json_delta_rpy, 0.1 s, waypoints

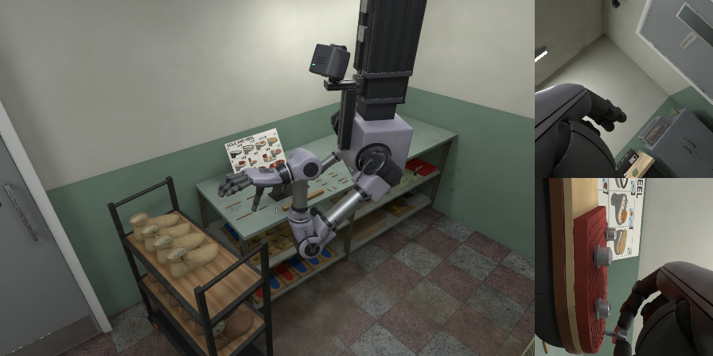R 127 -665 209, -56 -65 -51, 60 -75 28, 2, tips 15 33 108, 22 56 110, 5 44 65, -12 42 58, -28 39 52. L 513 339 673, 63 20 -75, -77 -1 -64, 96, tips 15 12 123, 26 -105 124, 5 -106 125, -16 -106 122, -40 -102 103. Base. Camera 470 1112 1232, -5 -84 -54, -100 8 -3

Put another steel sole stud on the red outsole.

{"right": {"position": {"x": 0.8, "y": -0.6, "z": -2.0}, "rotation": {"roll": 0.0, "pitch": 0.0, "yaw": 0.4}, "grip": 0.00, "thumb": {"thumb_x": 1.1, "thumb_y": 4.2, "thumb_z": -1.4}, "index": {"index_x": 0.0, "index_y": -3.9, "index_z": -2.9}, "middle": {"middle_x": 0.0, "middle_y": 0.1, "middle_z": 0.0}, "ring": {"ring_x": 0.1, "ring_y": 0.0, "ring_z": -0.1}, "little": {"little_x": 0.2, "little_y": 0.1, "little_z": -0.1}}, "left": {"position": {"x": 0.1, "y": 0.0, "z": 0.8}, "rotation": {"roll": -0.1, "pitch": 0.2, "yaw": 0.1}}, "base": {"forward": 0.4, "left": -0.1, "turn_left": 0.0}}
